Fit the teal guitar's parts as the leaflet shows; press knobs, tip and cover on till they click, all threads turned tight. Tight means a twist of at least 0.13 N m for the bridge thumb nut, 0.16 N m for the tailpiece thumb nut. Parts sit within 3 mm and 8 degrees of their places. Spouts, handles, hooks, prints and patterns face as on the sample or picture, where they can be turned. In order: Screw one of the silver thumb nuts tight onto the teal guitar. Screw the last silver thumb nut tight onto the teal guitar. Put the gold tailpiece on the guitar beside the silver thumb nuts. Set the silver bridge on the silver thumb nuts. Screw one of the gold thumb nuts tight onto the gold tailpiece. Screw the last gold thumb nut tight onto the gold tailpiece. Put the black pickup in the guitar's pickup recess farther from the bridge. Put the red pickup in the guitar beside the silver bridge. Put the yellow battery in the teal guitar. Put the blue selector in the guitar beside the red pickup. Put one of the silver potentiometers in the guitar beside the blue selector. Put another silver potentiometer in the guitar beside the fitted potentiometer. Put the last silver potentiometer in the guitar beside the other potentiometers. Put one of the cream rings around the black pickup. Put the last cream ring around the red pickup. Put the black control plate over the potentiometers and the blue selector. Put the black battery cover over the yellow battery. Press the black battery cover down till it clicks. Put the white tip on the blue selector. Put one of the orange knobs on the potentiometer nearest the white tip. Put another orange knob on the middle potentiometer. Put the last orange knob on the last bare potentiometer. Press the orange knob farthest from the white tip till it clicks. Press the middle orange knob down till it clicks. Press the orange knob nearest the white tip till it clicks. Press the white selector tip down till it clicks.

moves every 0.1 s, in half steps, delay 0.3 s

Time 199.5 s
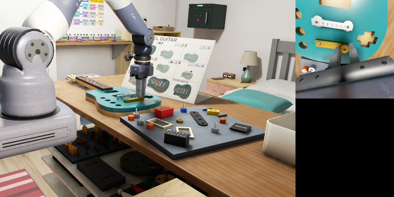C515 R500573535499600500555500583022e463454492

R499502502500608500500
R499502502500608500500
R499502502500606500500
R499502502500608500500
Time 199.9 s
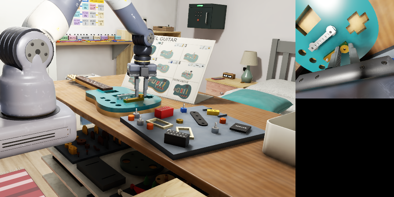C515 R500574535499600500599501517022e463454492

R499502502500606500500
R499502502500608500500
R499502502500608500500
R499502502500608500500
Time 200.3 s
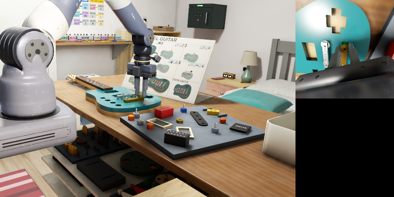C515 R500574535499600500580501440022e463454492

R499502502500606500500
R499502502500608500500
R499502502500606500500
R499502502500606500500
